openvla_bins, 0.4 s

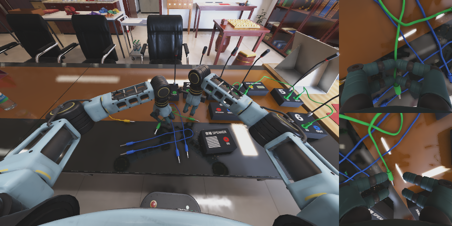R 120 -12 624, 0 64 77, 47 -68 56, 24, tips 19 -20 109, 19 20 109, -19 20 109, -19 -20 109. L -34 41 600, 0 63 77, 85 40 -33, 0, tips 19 6 109, 19 -6 109, -19 -8 109, -19 7 109. Base. Head 4 50. Camera 528, 0 -64 -77

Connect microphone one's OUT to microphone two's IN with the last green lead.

124 130 125 128 128 128 57 128 128 128 128 128 128 128 128 128 128 128 128 123 140 119 127 100 94 0 128 128 127 128 128 127 128 128 128 128 128 128 128 128 128 128 128
